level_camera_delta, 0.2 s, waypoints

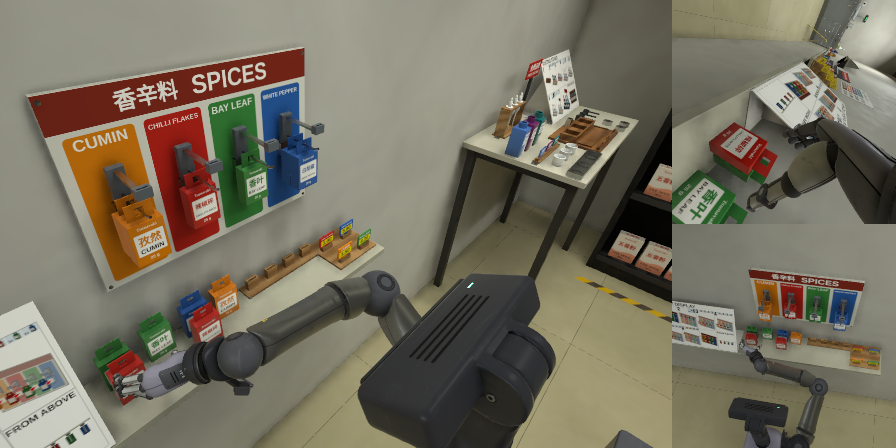R -301 631 415, -64 48 60, -69 0 -73, 81, tips 12 -8 104, 18 86 105, 3 86 105, -10 87 102. Base. Camera 1522, 3 58 81, 100 -4 0

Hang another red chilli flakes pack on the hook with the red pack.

R481554489500497500500t500500501i500500500m500500500r500500500 B500500500
